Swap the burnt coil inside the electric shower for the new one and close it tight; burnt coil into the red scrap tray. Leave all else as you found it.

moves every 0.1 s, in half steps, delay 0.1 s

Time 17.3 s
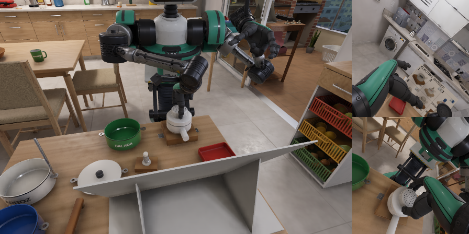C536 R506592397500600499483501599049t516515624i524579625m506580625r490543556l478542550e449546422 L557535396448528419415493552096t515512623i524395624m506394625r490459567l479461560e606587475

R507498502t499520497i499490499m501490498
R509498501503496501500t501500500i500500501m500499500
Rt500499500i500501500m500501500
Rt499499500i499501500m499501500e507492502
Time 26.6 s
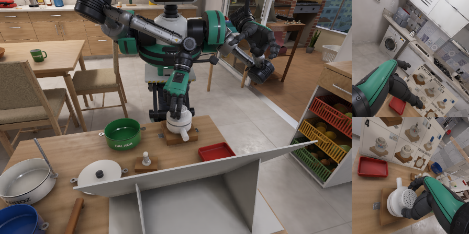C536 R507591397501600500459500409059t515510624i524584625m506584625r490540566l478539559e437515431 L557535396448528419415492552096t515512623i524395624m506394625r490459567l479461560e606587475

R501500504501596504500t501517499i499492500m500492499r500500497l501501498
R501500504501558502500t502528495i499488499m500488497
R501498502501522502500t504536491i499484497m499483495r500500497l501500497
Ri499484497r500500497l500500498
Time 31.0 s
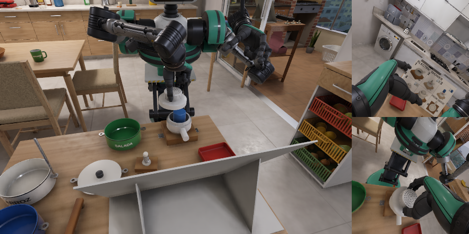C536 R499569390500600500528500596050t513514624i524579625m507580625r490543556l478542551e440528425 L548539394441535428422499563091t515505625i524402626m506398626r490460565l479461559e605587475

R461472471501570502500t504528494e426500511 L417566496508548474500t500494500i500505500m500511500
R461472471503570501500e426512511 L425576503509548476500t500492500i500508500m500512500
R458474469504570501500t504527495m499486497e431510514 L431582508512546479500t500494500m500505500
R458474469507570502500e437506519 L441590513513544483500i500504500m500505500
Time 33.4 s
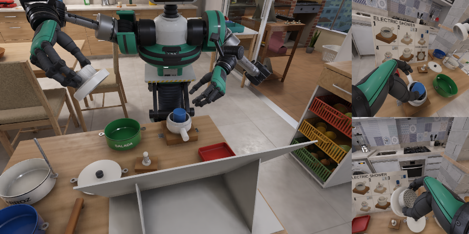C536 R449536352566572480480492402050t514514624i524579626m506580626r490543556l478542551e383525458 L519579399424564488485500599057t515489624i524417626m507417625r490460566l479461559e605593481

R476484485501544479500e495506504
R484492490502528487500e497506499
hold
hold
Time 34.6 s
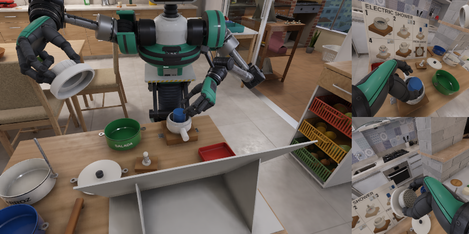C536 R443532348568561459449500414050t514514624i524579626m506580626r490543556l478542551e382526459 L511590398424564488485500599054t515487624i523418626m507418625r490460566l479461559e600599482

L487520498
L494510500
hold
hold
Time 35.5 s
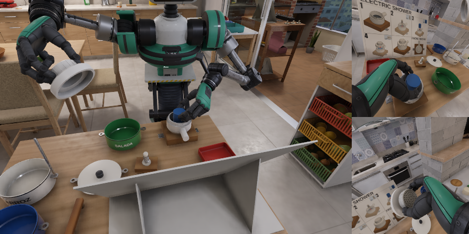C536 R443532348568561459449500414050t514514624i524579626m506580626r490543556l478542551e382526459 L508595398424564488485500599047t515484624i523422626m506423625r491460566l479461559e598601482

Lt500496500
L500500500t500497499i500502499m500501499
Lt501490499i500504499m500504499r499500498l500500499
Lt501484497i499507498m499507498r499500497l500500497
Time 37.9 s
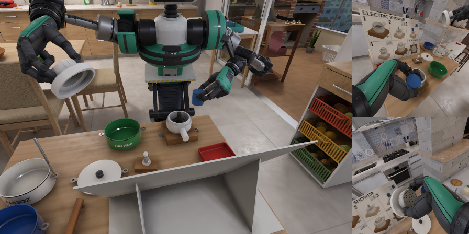C536 R444532348568561459449500414050t514514624i524579626m506580626r490543556l478542551e382526459 L527584412424564506509501600040t515481624i524426625m507426625r490457556l478458551e612589494

L526580517500518500500
L516570512500514500500
L509560508
L503546503
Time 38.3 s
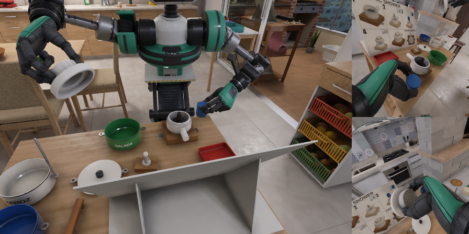C536 R443532348568561459449500414050t514514624i524579626m506580626r490543556l478542551e382526459 L532601415425564516521500598040t515481624i524426625m507426625r490457556l478458551e613590504

L503534501
L500518500
L500506500499502498500
hold
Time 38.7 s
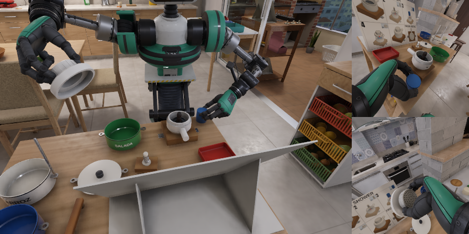C536 R443532348568561459449500414050t514514624i524579626m506580626r490543556l478542551e382526459 L532607416425564516521500598040t515481624i524426625m507426625r490457556l478458551e611592507

L500498500500500500500
hold
L501502502
L501506502
L500508500
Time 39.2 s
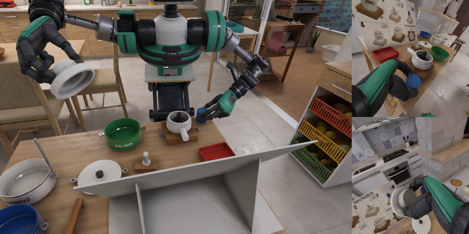C536 R443532348568561459449500414050t514514624i524579626m506580626r490543556l478542551e382526459 L532607416425564516521500598040t515481624i524426625m507426625r490457556l478458551e611592506

L500508500
L500510500
L500510500
L500510500
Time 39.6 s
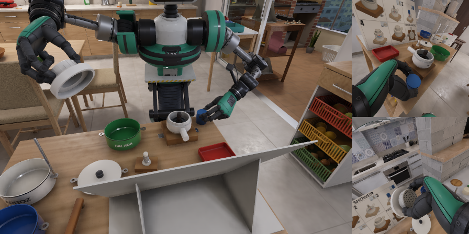C536 R443532348568561459449500414050t514514624i524579626m506580626r490543556l478542551e382526459 L532609416425564516521500598040t515481624i524426625m507426625r490457556l478458551e611592507

L500512500
L500498500
hold
hold
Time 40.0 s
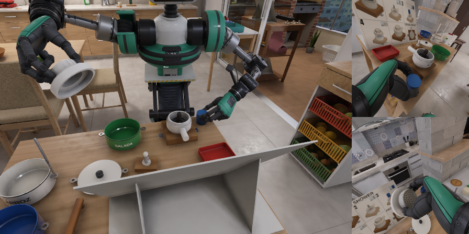C536 R443532348568561459449500414050t514514624i524579626m506580626r490543556l478542551e382526459 L532610416425564516521500598040t516482624i524426625m507427625r490457556l478458551e611593507

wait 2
L501500502
Lt500486497i499507499m499506498
Lt500495499i500503499m500502499
Lt500501500i500499500m500499500
Lt500501500i500499500
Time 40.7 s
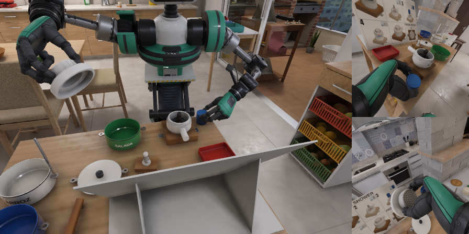C536 R443532348568561459449500414050t514514624i524579626m506580626r490543556l478542551e382526459 L532610416425564516521500598042t516482624i524426625m506426625r490457556l478458551e611593507

Lt500501500i500498500m500498500
Lt500502500i500498500m500498500
Lt500505500i500495500m500494500r500501501l500500501
Lt499506500i500494500m500493500r500502504l500501504
Ll500501503
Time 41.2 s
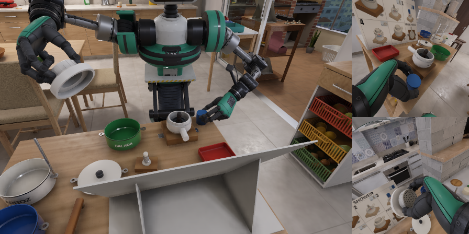C536 R443532348568561459449500414050t514514624i524579626m506580626r490543556l478542551e382526459 L532610416425564516521500598048t516485624i524422625m507423625r490457556l478458551e611593507

Lt499502500r500502506l501502505
Lr500501504l500500503
Ll500500503
L500496500r500500502l500500502
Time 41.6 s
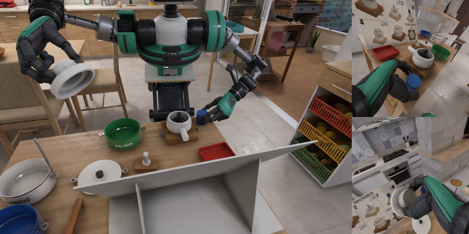C536 R443532348568561459449500414050t514514624i524579626m506580626r490543556l478542551e382526459 L532610416425564516521500598057t515490624i524418625m507417625r490460562l478460556e611593507

L508486498r500500502
L518470496t500498500i500501500m500501500r500500503l501501502
L523448493500498500500t500495500i500502500m500502500r500500502
L520428491500494500500t500498500
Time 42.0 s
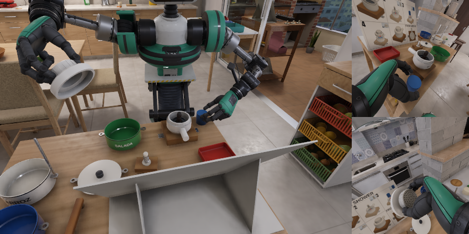C536 R443532348568561459449500414050t514514624i524579626m506580626r490543556l478542551e382526459 L534607415425564516521500598057t515489624i524418625m507417625r490460565l478460558e612591507

L507412489500486500500i500501500m500501500
L490402489500480500500t500495500i500503500m500503500r500500499
L471402482500478500500t500499500i500502500m500502500r499500500
L456414474500476500500t500496500i500505500m500505500
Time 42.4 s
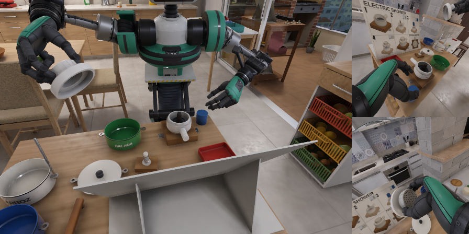C536 R444532348568561459449500414050t514514624i524579626m506580626r490543556l478542551e382526459 L536589413424564509512500599052t515486624i524420625m507419625r490460566l479461559e615585503

L439450461500474500500t500496500i500505500m500505500r500500501
L427490450500474500500i500505500m500505500
L431518455500478500500t500496500i500504500m500504500
L447530467500484500500i500502500m500502500
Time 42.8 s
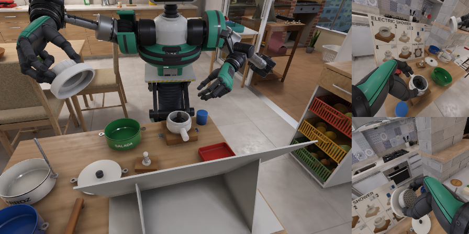C536 R444532348568561459449500414050t514514624i524579626m506580626r490543556l478542551e382526459 L524578404424565496494500600041t515481624i524425625m507425625r490460566l479461559e611587487

L471524482499490503500t500492499i499504500m500504499r500500498l500500498
L490510495t500499500i500501500m500501500r499500500l501500500
Lr500500501l500500501
Lr500500501
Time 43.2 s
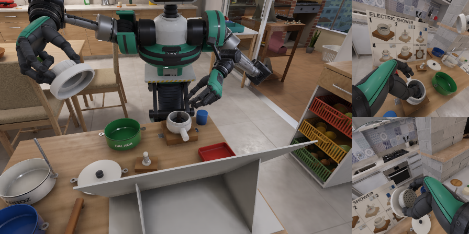C536 R443532348568561459449500414050t514514624i524579626m506580626r490543556l478542551e382526459 L516582399424564490486500599032t515476624i523429625m507429625r490460565l479461558e605592481

L500502500t500499500i500501500m500501500
L491514499t500496500i500502500m500502500r500500499l500500499
L482528497t500498500m500501500l501500500
L474542498t500498500m500501500
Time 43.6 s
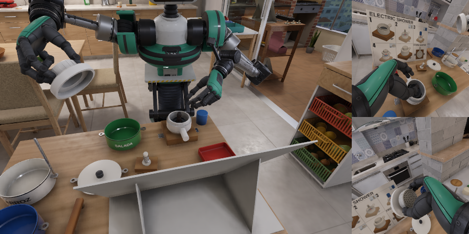C536 R443532348568561459449500414050t514514624i524579626m506580626r490543556l478542551e382526459 L516583399424564489486500599032t515477624i524430625m507429625r490460566l478461560e605593481

L468550498t500494499i500503499m500503499r500500499l500500499
L470546499t499500500i500501500m499500500r500500501l500500501
L477536499t500497500i500502500m500502500r500499500l500500499
L483526499t500501501i500500501m500500501r500500501l500500501
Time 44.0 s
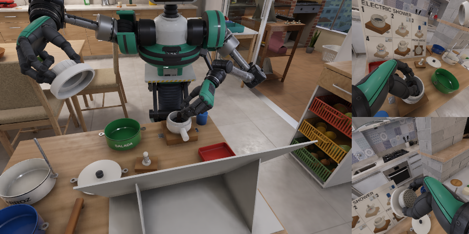C536 R443532348568561459449500414050t514514624i524579626m506580626r490543556l478542551e382526459 L510593398424564490486500599026t515472624i524432625m506431625r490460565l479461559e601598481

L487520500t500498500m500501500
L494512500t500501500m500501500
Li500501500
hold
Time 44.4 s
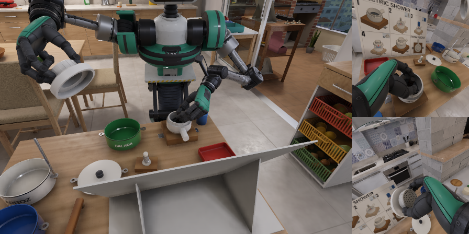C536 R443532348568561459449500414050t514514624i524579626m506580626r490543556l478542551e382526459 L507597398424564490486500599025t515472624i524432626m506432625r490460566l478461560e599600482

L500498500t500498500i500504500m500502500
Lt500495500i500506500m500505500
Li500506500
Lt500496500i500507499m500505500
Lt500496500i500507499m500505500
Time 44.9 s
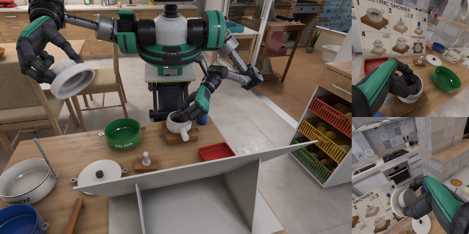C536 R443532348568561459449500414050t514514624i524579626m506580626r490543556l478542551e382526459 L507597398424564489486500599018t515470624i524438626m506436625r490460566l478461560e599600482

Lt500496500i500506500m500505500
Lt500498500i500503500m500505500
Lt500497499i499501499m500501499l501500499
Lt500492497i499502498m500502498r500500498l501500498
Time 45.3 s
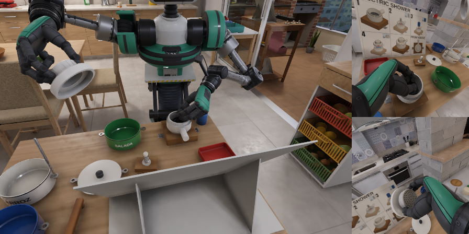C536 R443532348568561459449500414050t514514624i524579626m506580626r490543556l478542551e382526459 L507597398424564489486500599011t515468625i524443626m506441626r490460566l478461560e599600482

Lt501488496i499504498m500504497r500500497l501500497
Lr500500497
Li499505498m499505498r500500497l501500497
Lr500500497
